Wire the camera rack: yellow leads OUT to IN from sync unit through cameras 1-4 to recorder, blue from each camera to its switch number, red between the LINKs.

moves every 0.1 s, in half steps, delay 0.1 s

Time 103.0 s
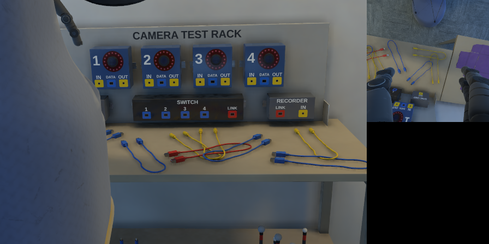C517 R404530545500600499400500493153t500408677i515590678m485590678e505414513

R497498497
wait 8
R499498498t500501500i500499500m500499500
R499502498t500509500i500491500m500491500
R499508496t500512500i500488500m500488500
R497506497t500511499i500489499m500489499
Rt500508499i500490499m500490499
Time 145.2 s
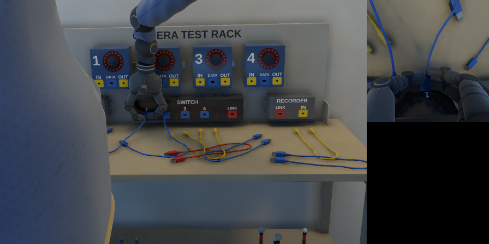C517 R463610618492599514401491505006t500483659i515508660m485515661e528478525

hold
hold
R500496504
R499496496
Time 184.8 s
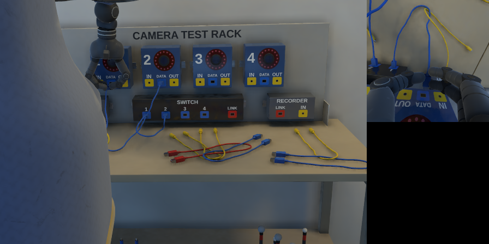C517 R432580612490599512401491493006t500483660i515510660m485513661e516463527

R500494511500504500500e483504507
R500494515500504500500e483500505
R497494514500504500500
R497494510
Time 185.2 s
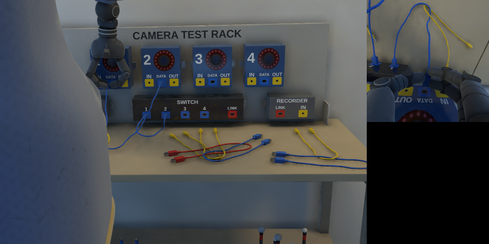C517 R433579615491599512401491495006t500483660i515510660m485513661e514462528

R498494507
R500496504
R500498504
R498496505
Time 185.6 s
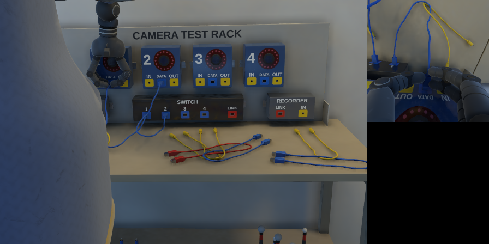C517 R433579617491599512400491496006t500483660i515510660m485513661e512462528

R498496505
hold
R499496503
hold
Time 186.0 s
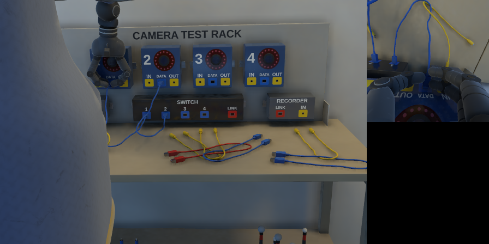C517 R433579618491599512400491496006t500483660i515510660m485513661e511462528

hold
R499496503
R498496507
R497496510
R498496511
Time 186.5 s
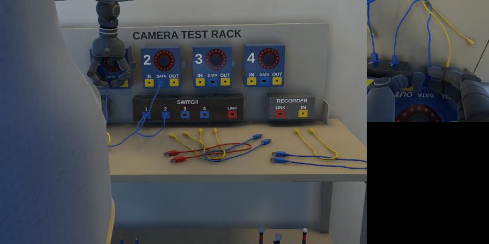C517 R433579618491599512400491496006t500483660i515510660m485513661e511462529

R499496513
R500496515
R499496513
R498496516
